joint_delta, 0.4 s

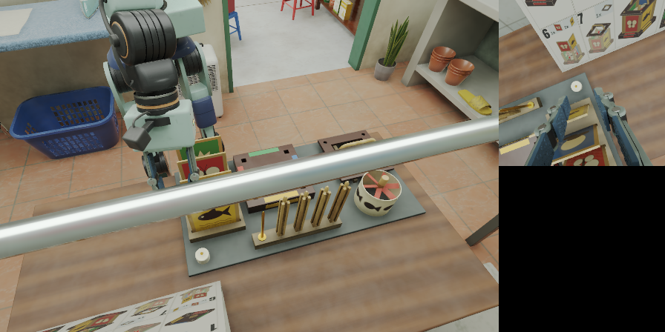R joints 17 43 16 93 -33 28 -144, 660 -86 977, 34 -11 -93, -29 -96 0, 42. Torso joints 442. Camera 978 -85 1434, -58 26 -77, 42 91 -1

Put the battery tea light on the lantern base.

R522657556336499577379500
